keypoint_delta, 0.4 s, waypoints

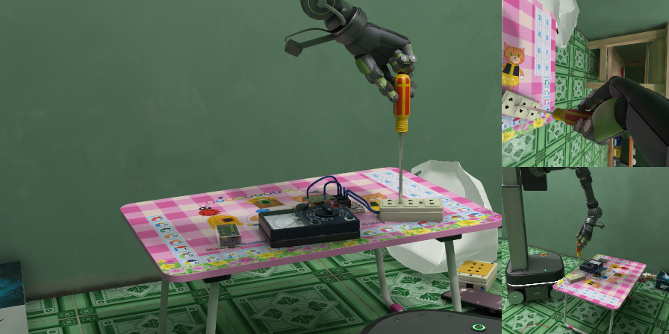R 233 253 1392, 40 83 -39, 60 8 79, 16, tips 16 36 112, 25 66 113, 2 69 115, -12 46 59, -26 43 54. Camera 766, -1 26 97, 100 5 0

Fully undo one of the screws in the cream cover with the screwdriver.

R480503458558501582515498568t508533481i498484495m504478490r500500501l500500500
